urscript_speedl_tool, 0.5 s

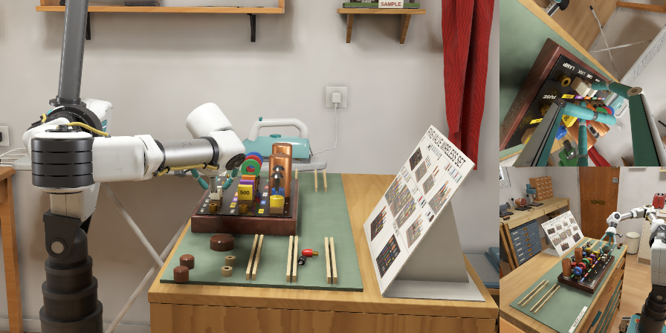R -80 427 1542, 0 68 74, -2 -74 68, 58, tips 0 54 154, 23 13 199, -23 13 200. Base. Camera 527, 0 23 97, 100 -1 0

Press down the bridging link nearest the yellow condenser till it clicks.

speedl(in_tool([0.020, 0.020, -0.041, 0.79, 0.06, -0.74]), a=5)
rq_move(170)
set_thumb([0.000, 0.000, 0.000])
set_index([0.000, 0.000, 0.000])
set_middle([0.000, 0.000, 0.000])
set_base([0.000, 0.000, 0.000])
